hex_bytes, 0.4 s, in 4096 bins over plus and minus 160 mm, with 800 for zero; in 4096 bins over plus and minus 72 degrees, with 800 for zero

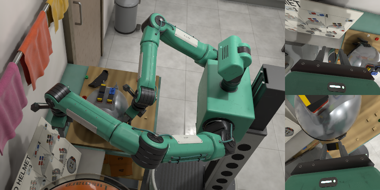R 47 1148 856, -27 94 19, 54 -2 84, 39. L -215 1038 689, 0 100 0, 11 0 99, 45. Base. Camera 1350, 7 75 65, 100 -10 0

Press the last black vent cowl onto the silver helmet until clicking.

BAD8D55698A681866EBD580080080080080080096D800800800
